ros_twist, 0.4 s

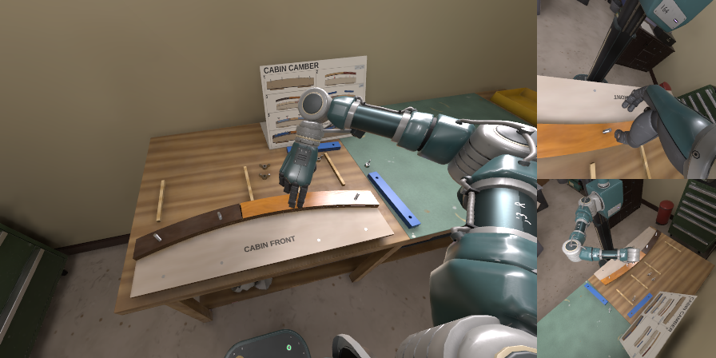R 426 -176 119, 0 0 -100, -82 57 0, 45, tips 15 17 124, 24 77 125, 6 77 125, -10 40 66, -21 39 59. Base. Head -13 50. Camera 129 -22 566, 63 -14 -76, -23 -97 0

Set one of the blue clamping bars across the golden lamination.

twist: {linear: {x: -0.010, y: -0.265, z: 0.000}, angular: {x: 0.00, y: 0.01, z: -0.87}}
gripper: {position: 0.045}
thumb: {thumb_x: 0.000, thumb_y: 0.000, thumb_z: 0.000}
index: {index_x: 0.000, index_y: 0.000, index_z: 0.000}
middle: {middle_x: 0.000, middle_y: 0.000, middle_z: 0.000}
ring: {ring_x: 0.000, ring_y: 0.000, ring_z: 0.000}
little: {little_x: 0.000, little_y: 0.000, little_z: 0.000}
cmd_vel: {linear: {x: 0.000, y: 0.000}, angular: {z: 0.000}}
head: {pan: 0.00, tilt: 0.00}
